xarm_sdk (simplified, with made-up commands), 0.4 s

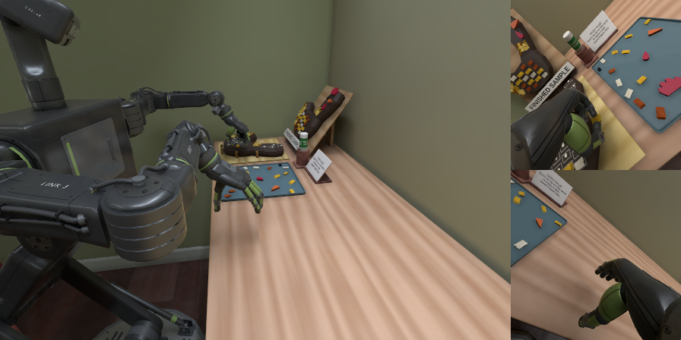R 400 71 87, -1 0 -100, 98 20 -1, 88, tips 15 -5 124, 21 98 125, 4 98 126, -12 99 122, -28 99 105. L 307 574 71, -13 -1 -99, -99 -7 13, 3, tips 18 -34 106, 18 -59 108, 7 -45 64, -10 -41 58, -22 -41 52. Base. Camera 538 -524 461, -13 90 -41, 99 13 -4
right.set_servo_cartesian([399.9, 70.5, 86.8, -179.6, 0.0, 101.4])
right.set_gripper_position(781)
right.move_thumb(14.8, -4.8, 124.2)
right.move_index(20.9, 98.4, 125.4)
right.move_middle(4.1, 98.5, 125.8)
right.move_ring(-12.4, 98.9, 121.7)
right.move_little(-28.2, 99.2, 105.1)
left.set_servo_cartesian([307.1, 573.7, 70.9, 172.3, -0.1, -86.1])
left.set_gripper_position(26)
left.move_thumb(18.3, -34.1, 106.0)
left.move_index(18.5, -59.4, 107.7)
left.move_middle(6.7, -44.8, 64.3)
left.move_ring(-10.2, -41.2, 57.8)
left.move_little(-21.7, -41.5, 52.0)
base.move(0.0, 0.0, 0.0)

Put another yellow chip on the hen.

right.set_servo_cartesian([399.8, 70.6, 87.2, -179.6, 0.0, 101.4])
right.move_thumb(14.9, -5.0, 124.2)
right.move_index(20.9, 98.0, 125.2)
right.move_middle(4.1, 99.2, 125.3)
right.move_ring(-12.5, 98.7, 121.7)
right.move_little(-28.2, 100.1, 105.0)
left.set_servo_cartesian([278.1, 646.9, 70.7, 170.4, 0.6, -77.7])
left.set_gripper_position(1)
left.move_thumb(18.6, -38.0, 104.2)
left.move_index(19.1, -55.6, 105.7)
left.move_middle(6.7, -44.9, 64.3)
left.move_ring(-10.4, -41.4, 57.7)
left.move_little(-21.3, -41.5, 51.8)
